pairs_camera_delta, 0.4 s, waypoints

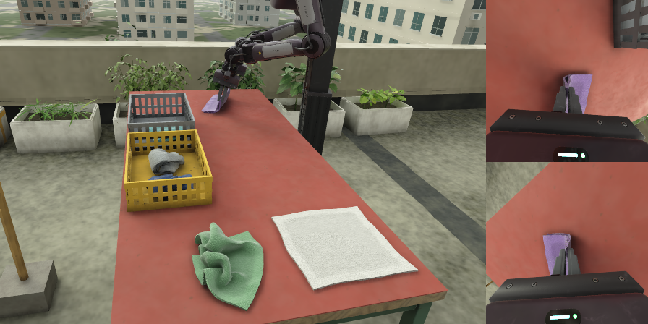R -68 -388 1846, -31 84 44, 94 34 1, 4. L -100 -288 1652, -29 81 51, -94 -33 -1, 5. Base. Camera 1391, 5 -88 -47

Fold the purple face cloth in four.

R: position x=+30 y=+25 z=+8 rotation rx=+0.7 ry=-1.9 rz=+3.6 grip=-3 | L: position x=+31 y=+25 z=+8 rotation rx=+0.5 ry=-1.9 rz=+3.6 grip=+1 | base forward=+0 left=+0 turn_left=+0.0
